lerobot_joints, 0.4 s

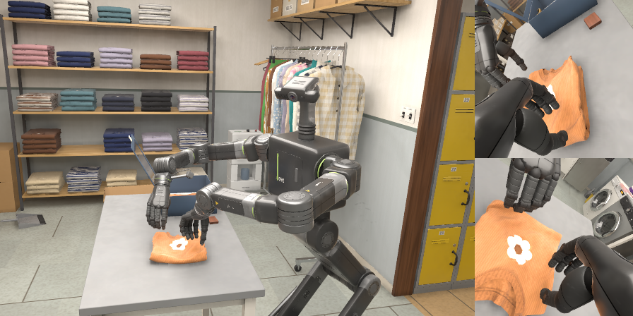R joints 71 56 -69 99 90 -58 -20, 500 -207 83, 1 0 -100, 53 85 0, 35, tips 15 22 124, 21 72 125, 4 72 125, -13 73 121, -28 74 109. L joints 89 25 -94 97 98 -49 -21, 433 -42 81, 0 0 -100, -4 100 0, 36, tips 15 -21 124, 21 -72 125, 4 -72 125, -12 -72 122, -28 -75 109. Torso joints 273. Base. Camera 982 1107 713, -50 -83 -26, -86 51 4
{"right_j1.pos": 70.9, "right_j2.pos": 56.0, "right_j3.pos": -69.4, "right_j4.pos": 99.3, "right_j5.pos": 90.1, "right_j6.pos": -58.2, "right_j7.pos": -20.4, "right_grip.pos": 37, "right_thumb_x.pos": 15.0, "right_thumb_y.pos": 21.6, "right_thumb_z.pos": 124.4, "right_index_x.pos": 20.9, "right_index_y.pos": 72.1, "right_index_z.pos": 125.5, "right_middle_x.pos": 4.1, "right_middle_y.pos": 71.9, "right_middle_z.pos": 125.0, "right_ring_x.pos": -12.8, "right_ring_y.pos": 73.0, "right_ring_z.pos": 121.2, "right_little_x.pos": -27.9, "right_little_y.pos": 74.5, "right_little_z.pos": 109.2, "left_j1.pos": 88.9, "left_j2.pos": 25.2, "left_j3.pos": -94.3, "left_j4.pos": 97.0, "left_j5.pos": 97.5, "left_j6.pos": -49.0, "left_j7.pos": -20.8, "left_grip.pos": 37, "left_thumb_x.pos": 15.2, "left_thumb_y.pos": -21.3, "left_thumb_z.pos": 124.2, "left_index_x.pos": 20.9, "left_index_y.pos": -72.4, "left_index_z.pos": 125.4, "left_middle_x.pos": 3.9, "left_middle_y.pos": -72.1, "left_middle_z.pos": 125.3, "left_ring_x.pos": -12.2, "left_ring_y.pos": -72.3, "left_ring_z.pos": 121.8, "left_little_x.pos": -27.8, "left_little_y.pos": -74.5, "left_little_z.pos": 109.1, "t1.pos": 273.5, "forward.pos": 0.0, "left.pos": 0.0, "turn_left.pos": 0.0}

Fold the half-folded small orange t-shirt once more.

{"right_j1.pos": 70.5, "right_j2.pos": 51.7, "right_j3.pos": -68.7, "right_j4.pos": 92.0, "right_j5.pos": 95.1, "right_j6.pos": -60.8, "right_j7.pos": -32.4, "right_grip.pos": 37, "right_thumb_x.pos": 15.2, "right_thumb_y.pos": 21.4, "right_thumb_z.pos": 124.4, "right_index_x.pos": 20.9, "right_index_y.pos": 72.2, "right_index_z.pos": 125.4, "right_middle_x.pos": 4.2, "right_middle_y.pos": 72.0, "right_middle_z.pos": 125.0, "right_ring_x.pos": -12.8, "right_ring_y.pos": 73.0, "right_ring_z.pos": 121.2, "right_little_x.pos": -27.9, "right_little_y.pos": 74.6, "right_little_z.pos": 109.2, "left_j1.pos": 89.2, "left_j2.pos": 24.4, "left_j3.pos": -93.6, "left_j4.pos": 97.0, "left_j5.pos": 98.2, "left_j6.pos": -49.7, "left_j7.pos": -20.9, "left_grip.pos": 37, "left_thumb_x.pos": 15.2, "left_thumb_y.pos": -21.4, "left_thumb_z.pos": 124.2, "left_index_x.pos": 21.1, "left_index_y.pos": -73.2, "left_index_z.pos": 125.6, "left_middle_x.pos": 3.9, "left_middle_y.pos": -72.0, "left_middle_z.pos": 125.3, "left_ring_x.pos": -12.1, "left_ring_y.pos": -72.1, "left_ring_z.pos": 121.7, "left_little_x.pos": -27.8, "left_little_y.pos": -74.5, "left_little_z.pos": 108.7, "t1.pos": 273.5, "forward.pos": 0.1, "left.pos": 0.0, "turn_left.pos": 0.0}
